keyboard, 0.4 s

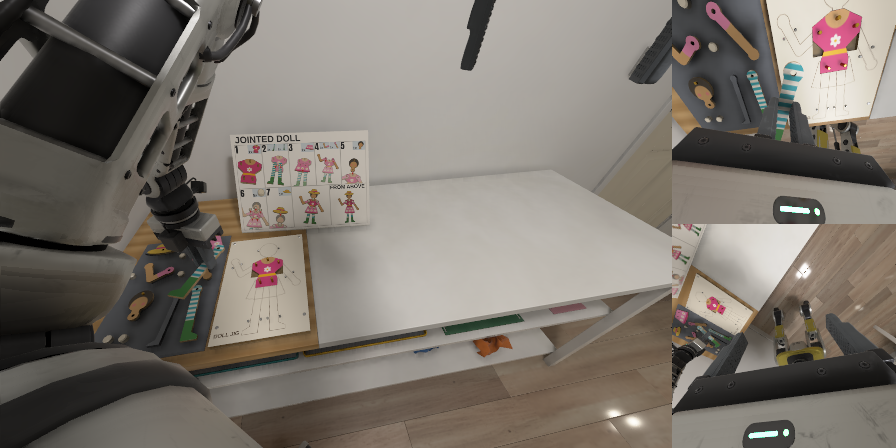R 175 24 234, 0 100 0, 87 0 -49, 110. L -279 392 334, 0 100 0, 97 0 -23, 17. Base. Head 29 41. Camera 1310, 0 65 76, 100 0 0

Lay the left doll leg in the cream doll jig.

R> a2 w1 L> a1 s1 x8 B -10 0 -2.9
